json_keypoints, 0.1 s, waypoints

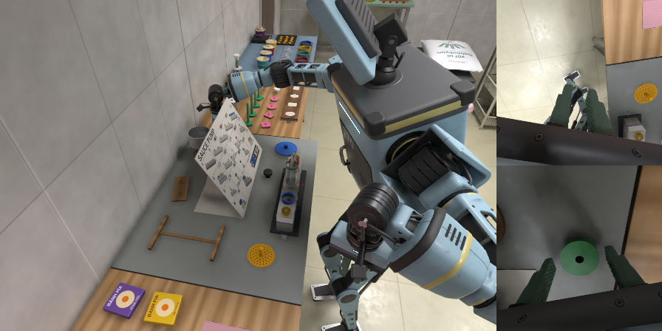R 521 -552 28, 0 1 -100, -8 -100 -1, 69. L 254 403 277, 0 0 -100, 75 -66 0, 20. Base. Camera 503 768 916, -7 -76 -64, -99 11 -3
{"right": {"points": [521.1, -552.8, 147.5, 524.5, -507.5, 27.9, 517.6, -596.2, 27.2]}, "left": {"points": [253.2, 402.9, 396.8, 268.6, 389.7, 276.8, 238.4, 416.3, 276.8]}, "base": [0.0, 0.0, 0.000]}

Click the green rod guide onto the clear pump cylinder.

{"right": {"points": [520.4, -551.5, 133.5, 524.8, -507.6, 13.4, 517.4, -596.2, 13.7]}, "left": {"points": [254.3, 402.8, 396.1, 269.1, 389.4, 276.1, 238.9, 415.9, 276.1]}, "base": [-0.4, -0.3, 0.000]}
